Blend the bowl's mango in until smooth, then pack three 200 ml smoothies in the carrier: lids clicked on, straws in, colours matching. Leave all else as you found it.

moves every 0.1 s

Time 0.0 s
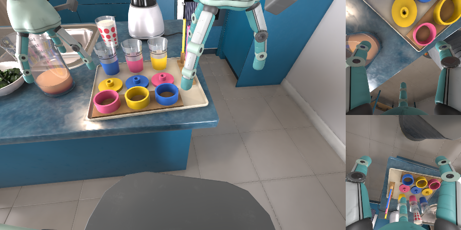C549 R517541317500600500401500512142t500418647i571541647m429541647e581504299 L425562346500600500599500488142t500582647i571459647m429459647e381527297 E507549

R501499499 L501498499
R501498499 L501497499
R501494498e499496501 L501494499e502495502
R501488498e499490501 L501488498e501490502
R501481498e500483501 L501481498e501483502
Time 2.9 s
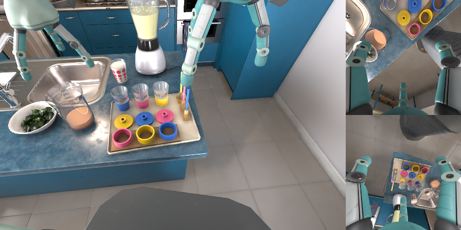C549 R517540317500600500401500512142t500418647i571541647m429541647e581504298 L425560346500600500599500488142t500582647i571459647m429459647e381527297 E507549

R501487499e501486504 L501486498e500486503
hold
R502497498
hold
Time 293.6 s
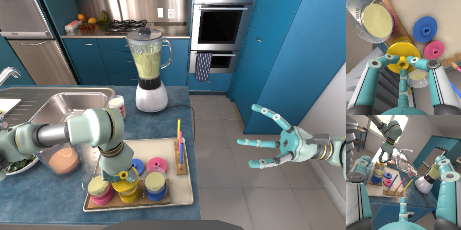C543 R551589321402499520520500598142t500418646i571541647m429541646e623613246 L460627313500600501500499600017t500516645i515492645m486492645e392581302 E500543

L499490498
L500484498
L500481498
L500483497
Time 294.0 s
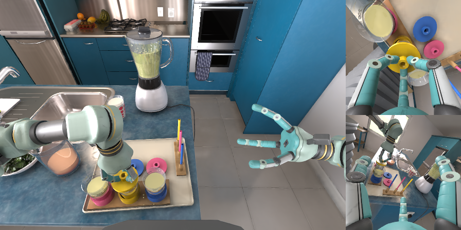C543 R552589320402500520520500598142t500418646i571541647m429541646e624613244 L460625311500600500500500600018t500516645i515491645m485492645e392578302 E500543

hold
hold
Lm531516478
L499497500
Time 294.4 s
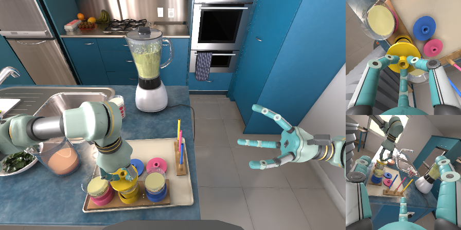C543 R551589320402500520520500598142t500418646i571541647m429541646e623613244 L460622311500600500500500600018t500516645i515491645m485492645e392576303 E500543

hold
hold
Li470519477m531515477
hold
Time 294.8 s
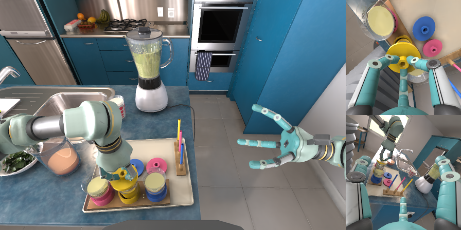C543 R552589320402500520520500598142t500418646i571541647m429541646e624613244 L460622311500600500500500600018t500516645i515491646m485492645e392576303 E500543

L499499498
L499502499e500509498
L499505499e500512497
L499509499e501515496
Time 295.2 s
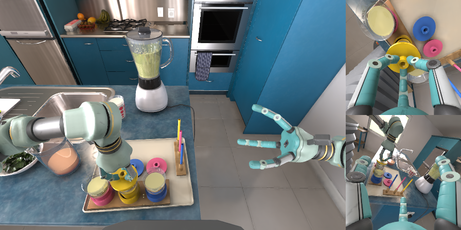C543 R551589320402500520520500598142t500418646i571541647m429541646e623613244 L460623311500600500500500600018t500516645i515491646m485492645e392577302 E500543

L500511499e501512497
L500511498e501512497
L500508498
hold
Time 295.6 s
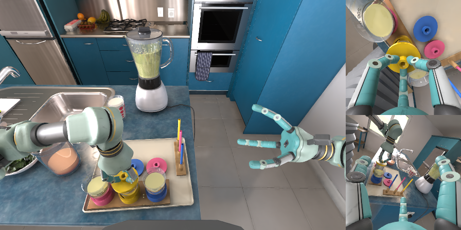C543 R552589320402500520520500598142t500418646i571541647m429541646e624613244 L460626311500600500500500600018t500516645i515492646m485492645e392581301 E500543

L499501499
hold
hold
L499501499t500481489i473516481m526514482
